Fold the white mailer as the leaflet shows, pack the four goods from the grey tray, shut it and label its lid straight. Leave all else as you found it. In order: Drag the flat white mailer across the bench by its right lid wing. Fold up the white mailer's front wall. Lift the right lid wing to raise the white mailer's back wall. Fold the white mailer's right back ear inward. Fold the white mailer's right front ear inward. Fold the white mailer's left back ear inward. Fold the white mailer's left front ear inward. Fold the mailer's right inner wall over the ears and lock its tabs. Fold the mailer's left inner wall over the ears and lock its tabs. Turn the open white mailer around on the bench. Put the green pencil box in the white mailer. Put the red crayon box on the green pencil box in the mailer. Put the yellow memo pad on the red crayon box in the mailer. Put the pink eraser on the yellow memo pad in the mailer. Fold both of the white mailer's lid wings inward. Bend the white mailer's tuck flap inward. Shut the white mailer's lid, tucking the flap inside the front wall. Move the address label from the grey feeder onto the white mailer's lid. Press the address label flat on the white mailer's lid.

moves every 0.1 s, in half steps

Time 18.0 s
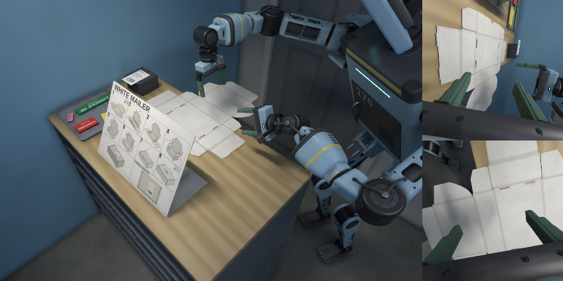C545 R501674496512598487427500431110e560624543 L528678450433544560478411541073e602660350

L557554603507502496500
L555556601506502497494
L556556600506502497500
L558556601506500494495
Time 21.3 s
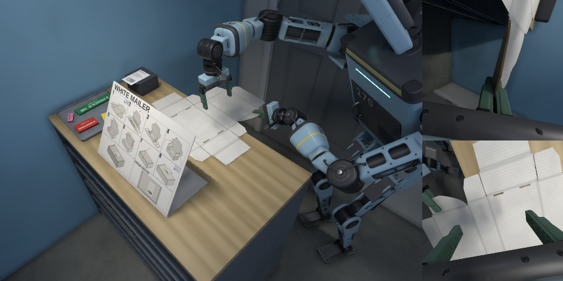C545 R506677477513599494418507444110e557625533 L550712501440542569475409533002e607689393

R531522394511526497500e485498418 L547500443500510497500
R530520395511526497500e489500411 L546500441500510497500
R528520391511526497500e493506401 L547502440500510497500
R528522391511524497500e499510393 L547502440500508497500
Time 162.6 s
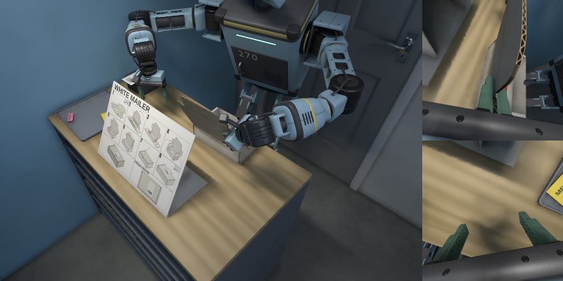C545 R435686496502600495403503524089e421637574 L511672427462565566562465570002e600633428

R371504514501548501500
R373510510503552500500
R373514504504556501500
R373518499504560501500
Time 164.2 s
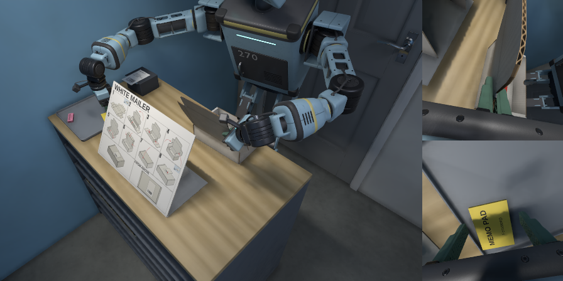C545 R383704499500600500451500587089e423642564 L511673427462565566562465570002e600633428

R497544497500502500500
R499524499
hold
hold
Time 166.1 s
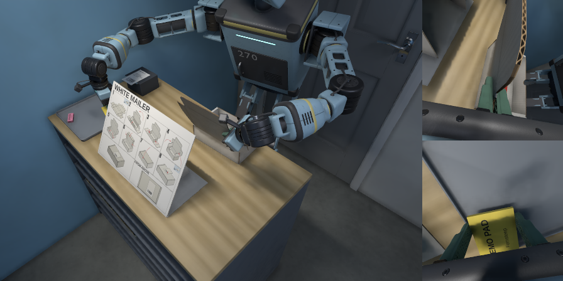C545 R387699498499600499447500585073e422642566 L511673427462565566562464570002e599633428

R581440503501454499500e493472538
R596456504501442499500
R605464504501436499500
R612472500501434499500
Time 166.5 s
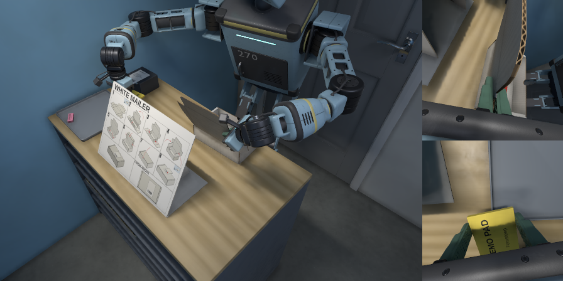C545 R405690499499600499419500559073e421637574 L511673427462565566562464570002e599633428

R617476497501436499500
R620484491501442499500
R623492488501444499500e501496476
R626498486503446497500e502496463
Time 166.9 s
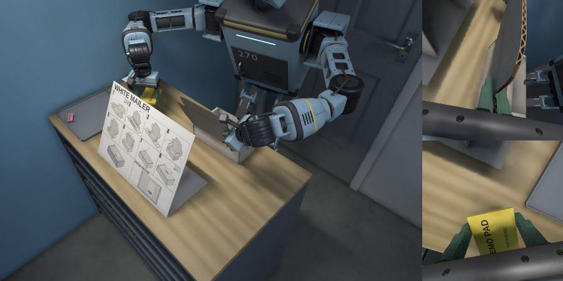C545 R435687497499600500401499512073e421637573 L511673427462565566562464570002e599633428

R628500483500448497500e505502452
R627500481500448497500e508504443
R626500483501448499500e513504429
R626500480500450500500e519504421
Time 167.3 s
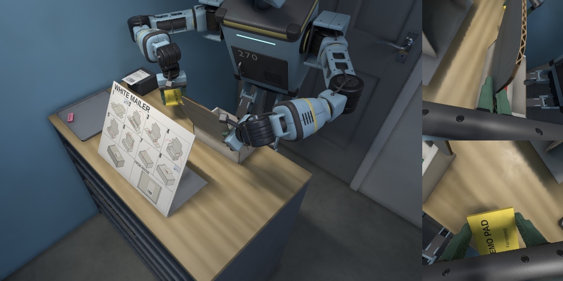C545 R463687492499600500404499473073e423637560 L511673427462565566562464570002e599633428

R623500477500452500500e526506413
R617500466501456499500e537504402
R610502450501464499500e548504393
R604502434500470500500e559502393
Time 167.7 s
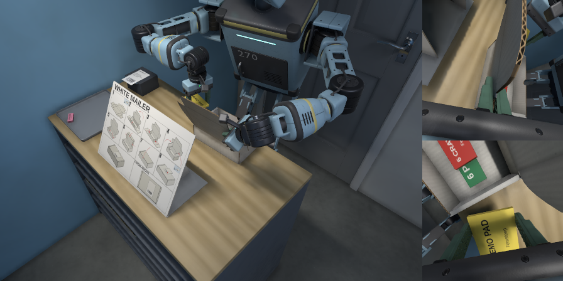C545 R485687485500600500415500447073e431638538 L511673427462565566562464570002e599633428

R598502422500476500500e571500396
R594500415499480499500e578498403
R592504414499480499500e584500411
R588504415497480500500
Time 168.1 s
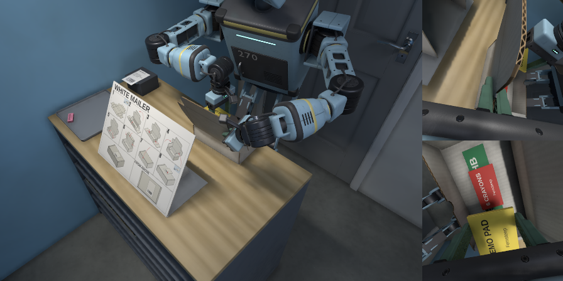C545 R507687467500600501426501433073e449638516 L511673427462565566562464570002e599633428

R580512421497482500500
R557540444497488500500
R532568467497494500500
R513578484
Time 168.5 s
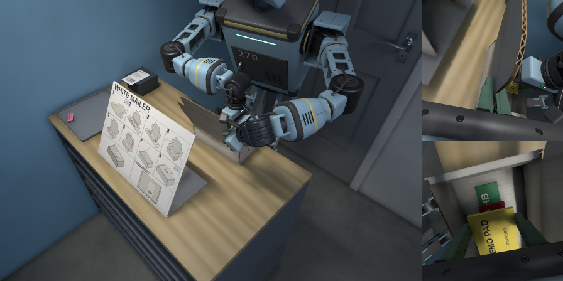C545 R520698454500600500433500426073e464642506 L511673427462565566562464570002e599633428

R501570493
R499540499500500500500e501516501
hold
R499500499
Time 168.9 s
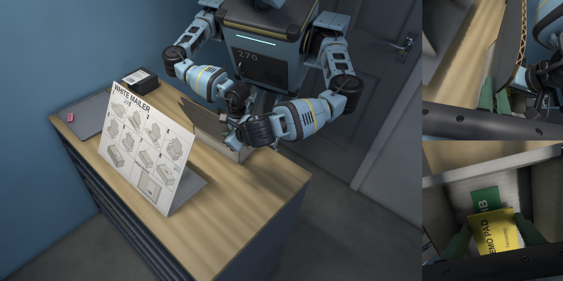C545 R520705453500600500433500426073e465647506 L511673427462565566562465570002e599633428

hold
hold
R499500501500500500514
R499500501500500500510
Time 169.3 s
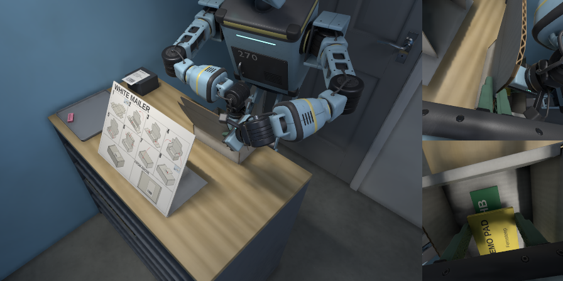C545 R520705453500600500433500426073e465647506 L511673427462565566562465570002e599633428

hold
hold
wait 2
R500458500
R496418504500500500497
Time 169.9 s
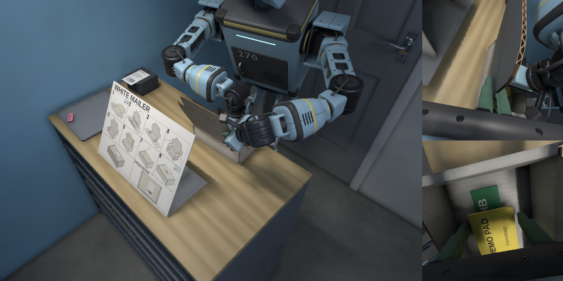C545 R520702453500600500433500426083e464645506 L511673427462565566562464570002e599633428

R480418520501496501500
R461442540501492504496e458462523
R437466562502488507500
R420484579504486507497
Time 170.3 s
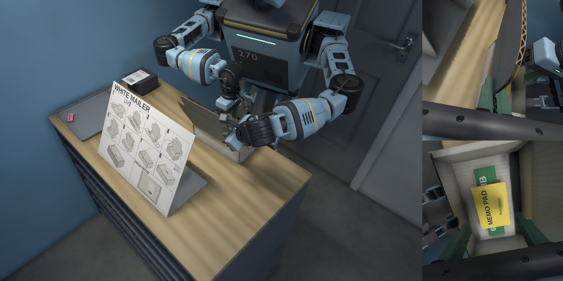C545 R512688462497600500438498422078e455637511 L511672427462565566562465570002e599633428

R412494587504484507500
R411496589503482508496
R408496586504482510500e426488584
R403496576504482510500e433484589
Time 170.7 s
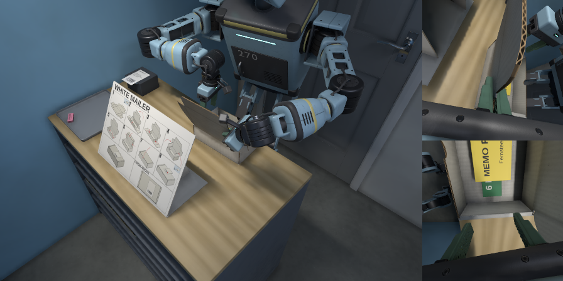C545 R495687478492600500447496415071e438636528 L511673427462565566562465570002e599633428

R396498561504482510500e442488591
R389498545504480510500
R383498531504478510500
R377500523504478510500
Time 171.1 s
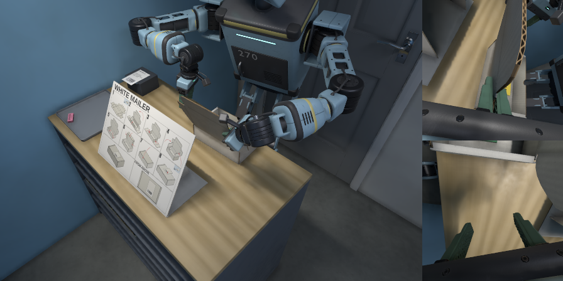C545 R468686491483599501463495407071e426634548 L511673427462565566562465570002e599633428

R376500519503480511500
R374500517503478511500
R376500516503478511500e487490568
R376500516503478511500e491490561
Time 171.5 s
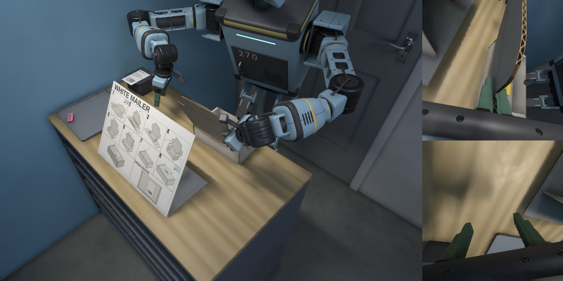C545 R444686495477597500477494403071e422633565 L511673427462565566562464570002e599633428

R377500512503478511500e494496555
R376500510502480510500e496500547
R376502507502482510500e498500540
R376506504502482510500e499502527
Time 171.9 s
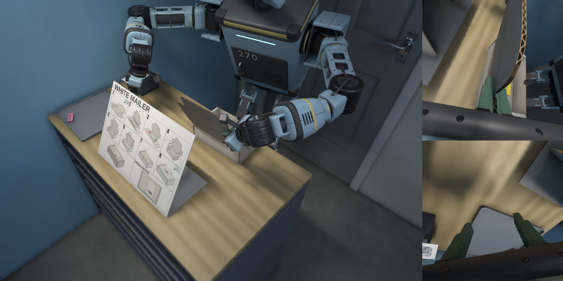C545 R413686499469595498494495400071e421632576 L511673427462565566562464570002e600633428

R376504499502484510500e500500511
R374506497502484510500
R375506496502484507500
R377508495502486507500
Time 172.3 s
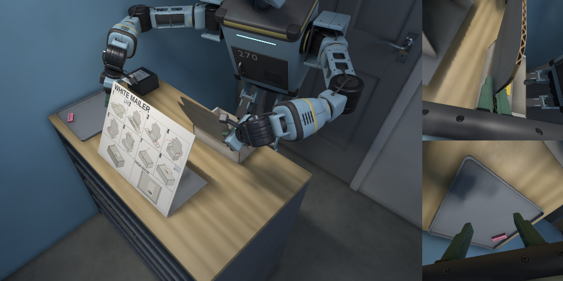C545 R385688499464593495507497400071e421633577 L511673427462565566562465570002e599633428

R375508493500486508500
R377508492500486508500
R392506493500488508500
R408504491500488506500
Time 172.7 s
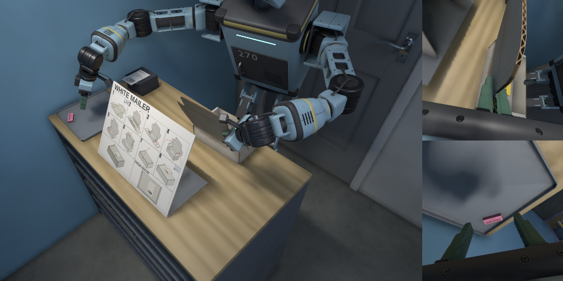C545 R359690499460591492516499401071e421635568 L511673427462565566562464570002e599633428

R416508491500490506500
R432530492500492506500
R449546492499494504500
R473534493
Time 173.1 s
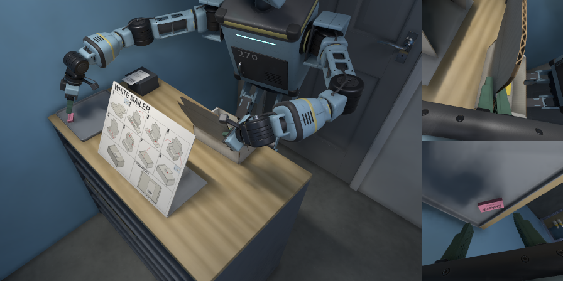C545 R343695499458590490523500403071e425639554 L511673427462565566562464570002e599633428

hold
R501500496
R500500497
hold
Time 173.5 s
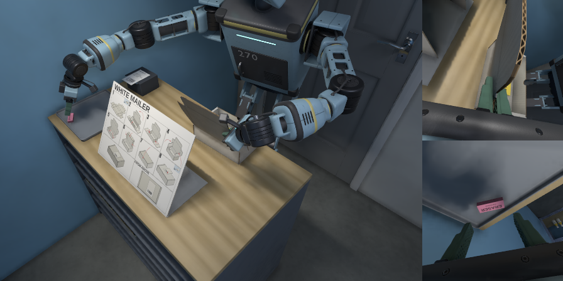C545 R342697499457590490523500403071e425640552 L511673427462565566562465570002e600633428

hold
R499528501500502500497
R494554503500504500500
R494558500
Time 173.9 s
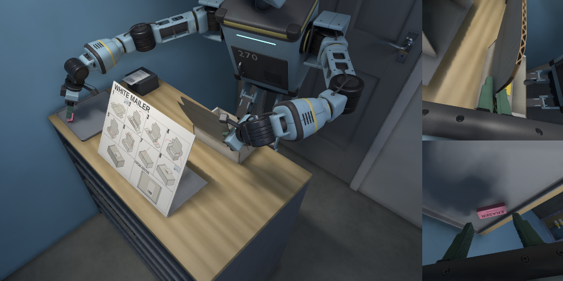C545 R342703499457590490521500402068e427643549 L511673427462565566562465570002e600633428

R499546499
R500524500
R500506500
hold
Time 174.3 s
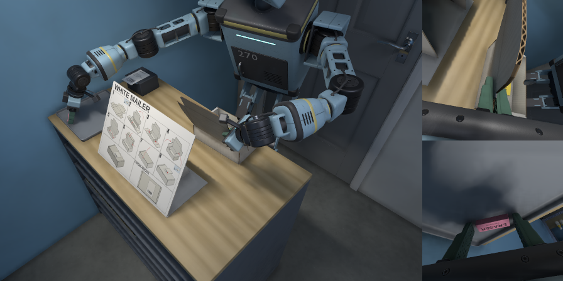C545 R341709499457590490521500402068e429647544 L511673427462565566562465570002e599633428

R500500500500500500483
hold
R500500500
hold
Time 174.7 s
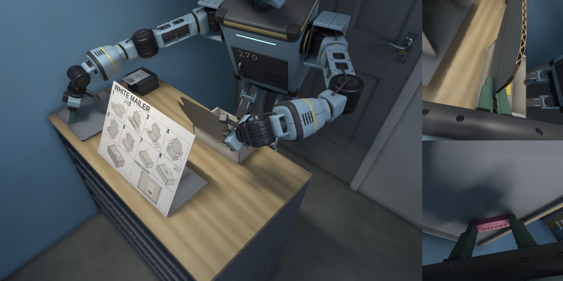C545 R341709499457590490521500402055e429647544 L511673427462565566562465570002e599633428

R500500500500500500490
R500500500500500500490
R500500500500500500490
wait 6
R508476500
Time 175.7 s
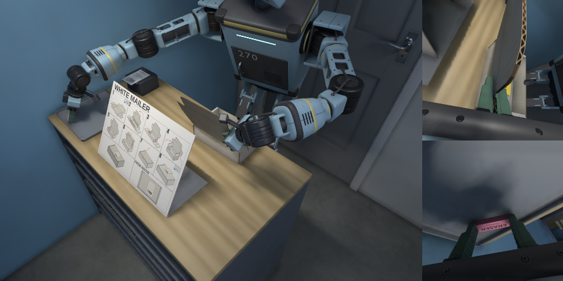C545 R342709498457590491521500402054e429647544 L511673427462565566562464570002e599633428

R516452501e468464561
R520442505500502500500
R534454502
R552466501
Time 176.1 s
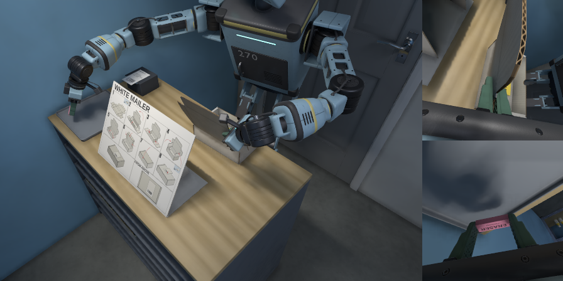C545 R346698498457590491520500402054e424639558 L511673427462565566562465570002e599633428

R564474503
R579478505e490494562
R595482503
R603484503
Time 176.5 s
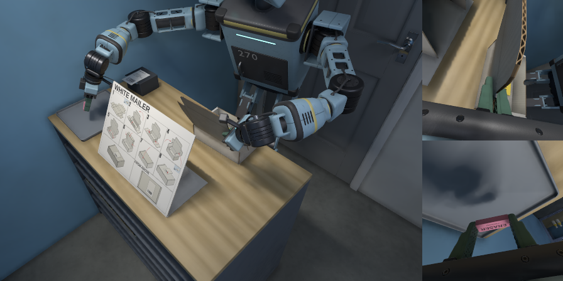C545 R366693499456590491520500402054e421637572 L511673427462565566562465570002e599633428

R615484503501502499500
R623482503
R626482503
R624482501501502499500
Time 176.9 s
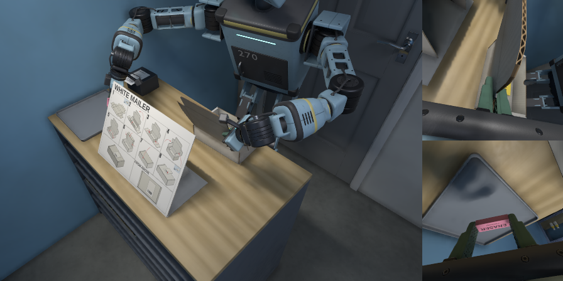C545 R393689499456590491520500402054e421636580 L511673427462565566562465570002e599633428

R624484498e499492496
R626486494499502499500e500492480
R626490491e501490465
R624492487501502499500e501490448
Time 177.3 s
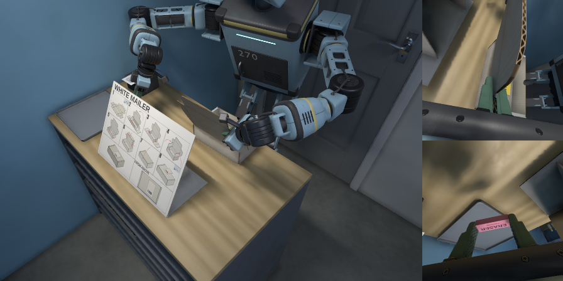C545 R421686498456590491518499402054e421634577 L511672427462565566562465570002e599632428

R624496484e503496433
R626498480501502499500e509502419
R627498476e517502405
R624502476e526486396
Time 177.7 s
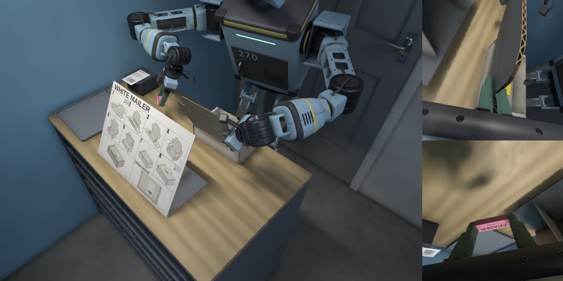C545 R445685494457590492517500401054e423634559 L511673427462565566562464570002e599633428

R624500476500502500500e537452388
R623500477e551442385
R621500476500502500500e562448387
R618500470e575448392
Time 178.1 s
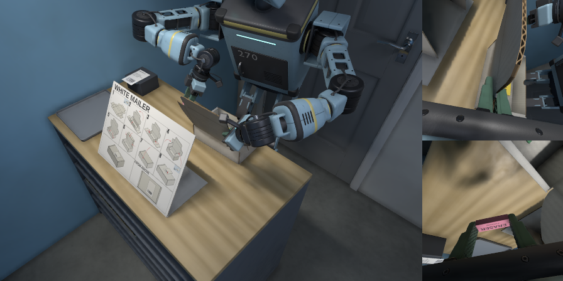C545 R475686487456590493516500401054e434623534 L511673427462565566562465570002e599633428

R613502459501502499500e582466399
R607502445
R602502432
R595502422
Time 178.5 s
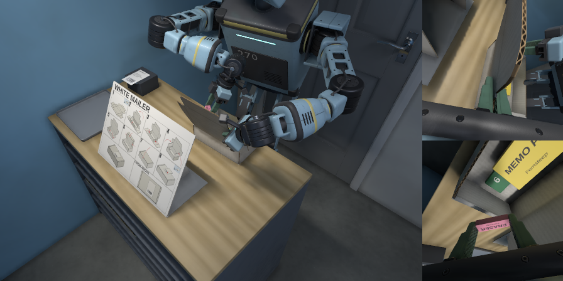C545 R496686476457590494515501401054e453620513 L511673427462565566562464570002e599633428

R591504418497500500500
R582516424e595514445
R559542445
R532564467499500499500
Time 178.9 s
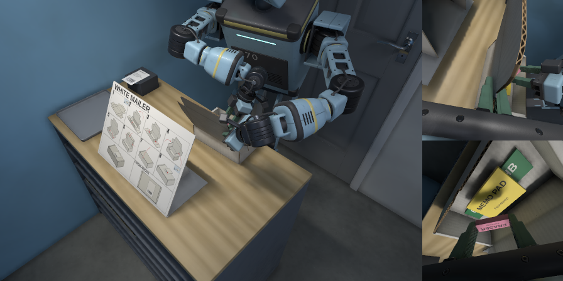C545 R514690461456590494514501401054e473624501 L511673427462565566562465570002e599633428

R511570483
R501562496
R500534500
R500508500
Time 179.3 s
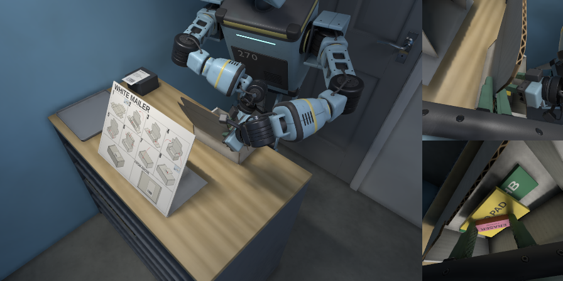C545 R515702459456590494514500401054e476632500 L511673427462565566562465570002e600633428

hold
R499504501500500500515
R499504501500500500510
hold
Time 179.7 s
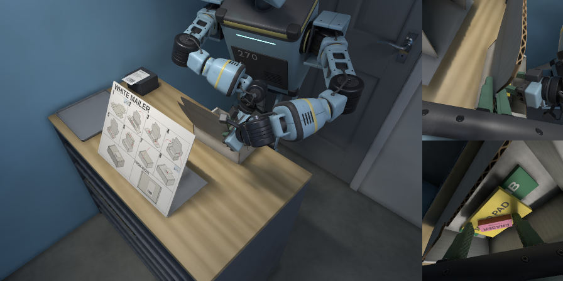C545 R515702459456590494514500401067e476632500 L511673427462565566562465570002e600633428

hold
hold
hold
R497472500
R497444500
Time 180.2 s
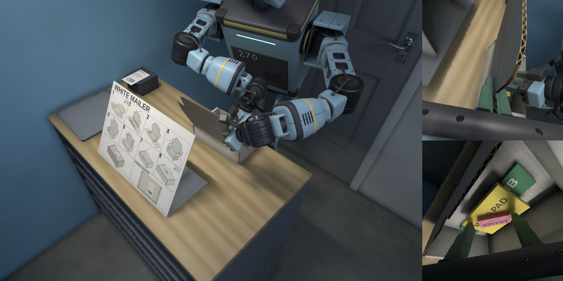C545 R515698459457590494514500401064e475631500 L511673427462565566562465570002e600633428

R500430500e497458503
R496434504501504499479e490458507
R474448533504520484500e447474526
R450462563504536467468
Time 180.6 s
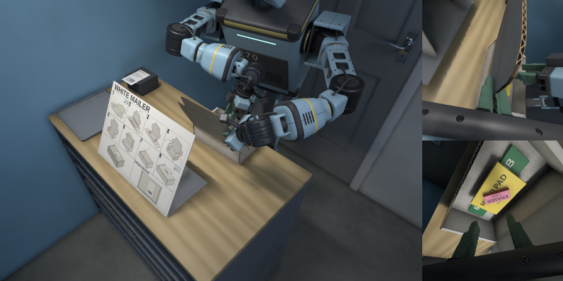C545 R512685463464593499504500400040e470623503 L512672427462565566562465570002e599633428

R440474576502544460500
R442482577502546458500 L500500503499500501500
R443488570499548458500 L507498507489500509500
R440490562497550458500 L513496513480500517500
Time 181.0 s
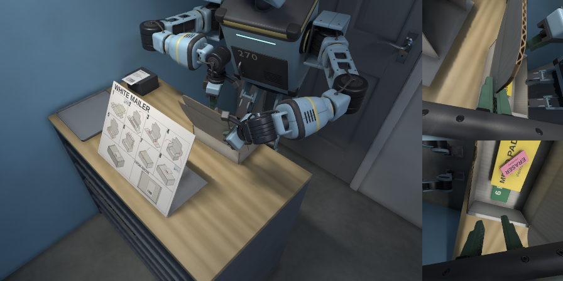C545 R498681479496600505470503405030e444627521 L512672428459567562563471572002e602632428

R430482541492546459500e408524620 L519498518476500522500
R417472517491542463500e427512618 L519502518476500522500
R407462496490538468500e445506611 L511504511485500513500
R398456479487536470500
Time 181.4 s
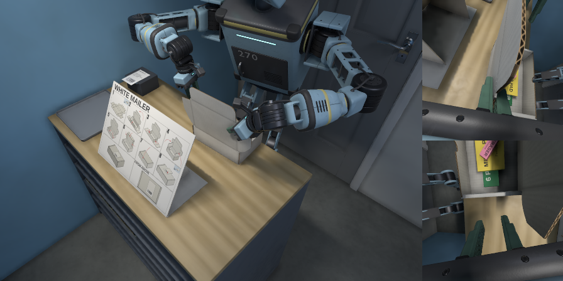C545 R479674482523597493443508418030e427630547 L515672431450569552565490575002e615632427

R402464463490530476500
R412476450493522482500
R427494432494512492500
R445508422
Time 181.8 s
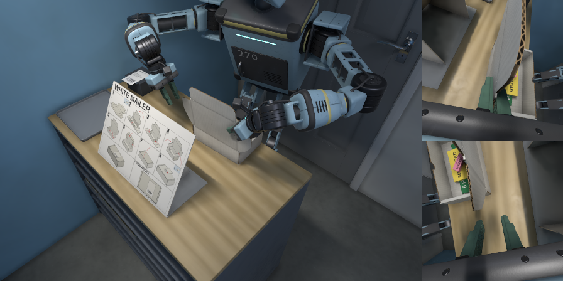C545 R462670472532593484434511426030e425632553 L515672431450569553565490575002e615632427

R486514434e519498446
R523514456500500500506
R536512474
R532508490499500501518
